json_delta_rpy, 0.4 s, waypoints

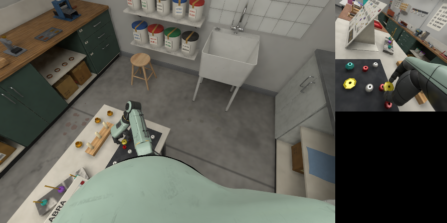R 542 119 73, -15 0 -99, -8 100 1, 16, tips 20 30 149, 20 79 150, 8 52 81, -13 50 71. Base. Camera 98 -23 953, 53 -18 -83, -32 -95 0

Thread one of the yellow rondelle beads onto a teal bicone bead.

{"arm": {"position": {"x": -6.1, "y": 96.6, "z": 27.4}, "rotation": {"roll": 0.4, "pitch": -0.3, "yaw": 2.0}, "grip": 0.01, "thumb": {"thumb_x": 0.1, "thumb_y": 6.5, "thumb_z": -1.1}, "index": {"index_x": 0.8, "index_y": -6.1, "index_z": -1.3}, "middle": {"middle_x": -0.1, "middle_y": 0.0, "middle_z": -0.1}, "ring": {"ring_x": 0.0, "ring_y": 0.0, "ring_z": -0.1}}, "base": {"forward": 0.3, "left": 0.0, "turn_left": 0.0}}
